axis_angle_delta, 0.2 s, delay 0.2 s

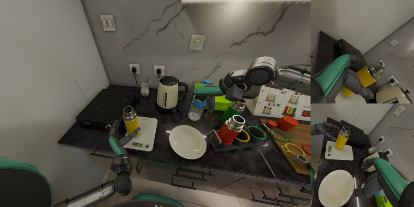R 427 -104 247, 0 0 -100, 58 82 0, 69, tips 15 5 124, 24 89 125, 6 89 125, -10 41 65, -21 40 59. L 363 196 151, 98 -18 0, -18 -98 0, 96, tips 15 12 123, 22 -105 124, 4 -106 125, -13 -107 121, -28 -105 102. Base. Head 10 40. Camera 99 14 554, 73 13 -67, 17 -99 -1

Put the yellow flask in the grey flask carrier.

right position: -0.6 10.3 0.0; rotation: 0.73 -0.68 -0.11 0.3; gripper: 6.9; thumb: 0.0 -0.1 0.0; index: 0.0 0.0 0.0; middle: 0.0 0.1 0.0; ring: 0.0 0.0 0.0; little: 0.0 -0.1 0.1
left position: 0.0 0.0 -0.1; thumb: 0.0 0.1 0.0; index: 0.0 0.0 0.0; middle: 0.0 0.0 0.0; little: 0.0 0.0 0.0
base: 0.0 0.0 0.0
